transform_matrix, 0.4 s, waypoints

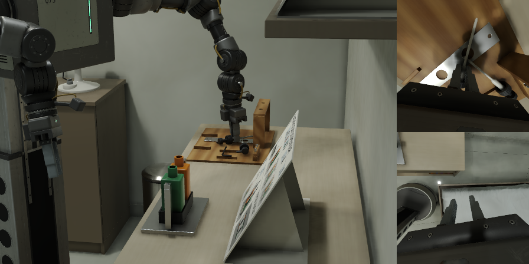R 454 -361 243, 28 -7 -96, 61 -76 23, 30. L 264 634 27, 4 7 -100, 89 -46 0, 11. Camera 1508 -1240 733, -58 76 -29, 80 60 -1
right matrix: 0.746 0.606 0.276 0.454 0.644 -0.762 -0.069 -0.361 0.168 0.229 -0.959 0.243; gripper: 0.030
left matrix: 0.454 0.890 0.043 0.264 0.887 -0.456 0.074 0.634 0.086 0.004 -0.996 0.027; gripper: 0.011

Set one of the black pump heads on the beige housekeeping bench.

left matrix: 0.446 0.894 0.044 0.241 0.891 -0.448 0.077 0.555 0.089 0.005 -0.996 0.073; gripper: 0.000
